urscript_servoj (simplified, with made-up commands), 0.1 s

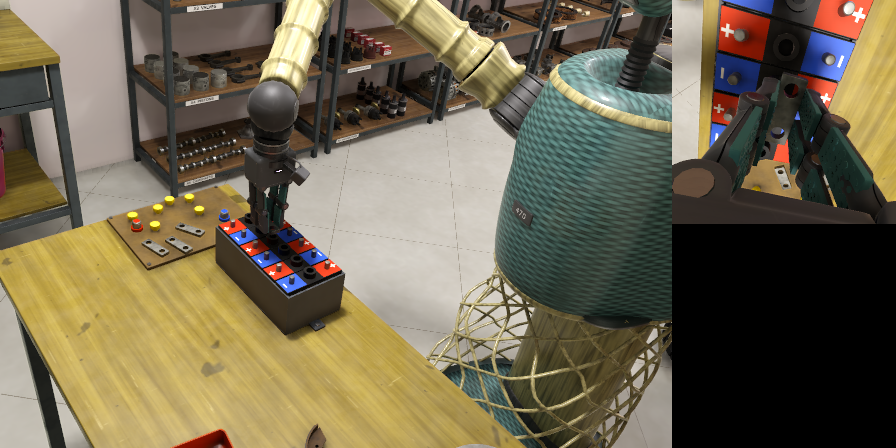R joints 129 36 50 111 -65 -68 134, 688 -144 149, 0 0 -100, 97 26 0, 20. Torso joints 547. Base. Camera 999 797 835, -36 -74 -57, -92 37 11
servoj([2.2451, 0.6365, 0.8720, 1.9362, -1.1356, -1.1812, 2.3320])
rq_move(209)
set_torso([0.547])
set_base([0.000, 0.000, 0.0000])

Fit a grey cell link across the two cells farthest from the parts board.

servoj([2.2211, 0.5576, 0.9088, 1.9205, -1.1169, -1.1614, 2.3756])
rq_move(255)
set_torso([0.548])
set_base([0.000, 0.000, -0.0001])
